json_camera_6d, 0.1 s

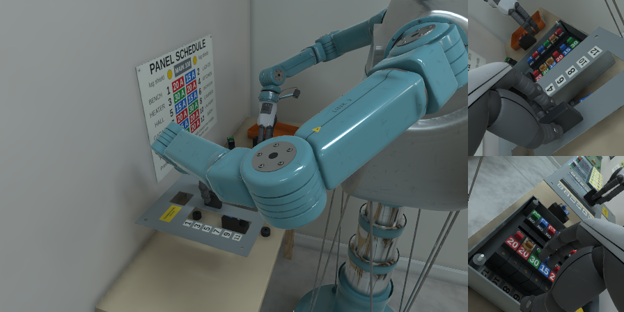R 112 -40 1063, 4 86 51, -35 49 -80, 54, tips 15 12 124, 24 81 125, 6 82 125. L -60 96 794, 3 86 51, -34 49 -80, 8, tips 14 -33 125, 24 -56 126, 6 -57 126. Base. Camera 631, -3 -86 -51
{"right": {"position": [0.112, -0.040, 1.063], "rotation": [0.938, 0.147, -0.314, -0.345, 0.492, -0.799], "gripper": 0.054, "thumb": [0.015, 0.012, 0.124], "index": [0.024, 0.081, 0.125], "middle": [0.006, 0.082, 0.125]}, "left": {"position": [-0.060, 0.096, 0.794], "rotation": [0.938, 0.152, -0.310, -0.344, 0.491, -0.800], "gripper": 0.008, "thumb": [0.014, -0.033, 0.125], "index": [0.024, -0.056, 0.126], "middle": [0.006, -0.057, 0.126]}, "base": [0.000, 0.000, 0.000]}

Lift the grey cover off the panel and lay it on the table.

{"right": {"position": [0.086, -0.017, 1.024], "rotation": [0.938, 0.150, -0.313, -0.345, 0.490, -0.801], "gripper": 0.055, "thumb": [0.015, 0.012, 0.124], "index": [0.024, 0.081, 0.125], "middle": [0.006, 0.081, 0.125]}, "left": {"position": [-0.077, 0.118, 0.754], "rotation": [0.938, 0.150, -0.311, -0.344, 0.488, -0.802], "gripper": 0.000, "thumb": [0.017, -0.054, 0.117], "index": [0.021, -0.044, 0.122], "middle": [0.005, -0.048, 0.121]}, "base": [0.000, 0.000, 0.000]}
